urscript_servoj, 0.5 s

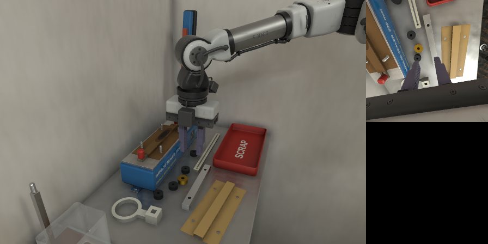R joints 52 106 -98 115 -79 76 128, 685 34 120, 0 0 -100, -93 -37 0, 30. Torso joints 688. Base. Camera 345 405 428, 64 -64 -43, -71 -71 0
servoj([0.9103, 1.8502, -1.7150, 2.0055, -1.3755, 1.3279, 2.2401])
rq_move(185)
set_torso([0.688])
set_base([0.000, 0.000, 0.0000])

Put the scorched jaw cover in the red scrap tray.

servoj([0.7528, 1.8169, -1.7299, 1.5812, -1.3252, 1.4149, 1.9783])
set_base([0.000, 0.000, -0.0006])
